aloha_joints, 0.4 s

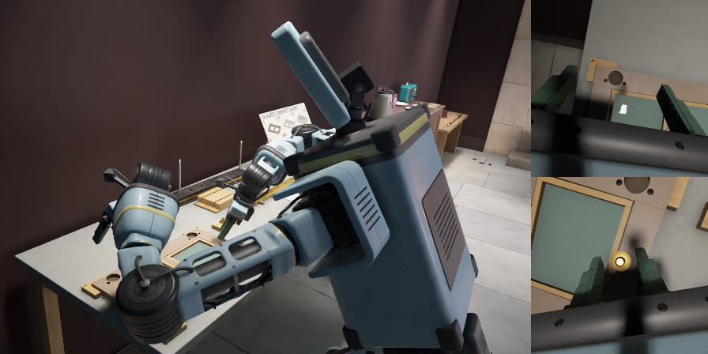R joints 112 23 -99 116 -125 73 73, 471 -7 69, 39 20 -90, 45 -89 0, 40. L joints 84 60 -48 119 -125 81 43, 564 311 180, 60 -5 -80, -9 -100 0, 98. Torso joints 392. Base. Camera -181 935 707, 45 -81 -37, -86 -51 8
[1.467, 1.054, -0.833, 2.069, -2.178, 1.415, 0.757, 0.89, 1.953, 0.396, -1.734, 2.020, -2.188, 1.276, 1.275, 0.36, 0.392, 0.000, 0.000, 0.000]

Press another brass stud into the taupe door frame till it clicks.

[1.468, 1.054, -0.832, 2.068, -2.177, 1.415, 0.757, 0.89, 2.015, 0.543, -1.698, 2.055, -2.135, 1.385, 1.433, 0.36, 0.391, 0.000, 0.000, 0.000]
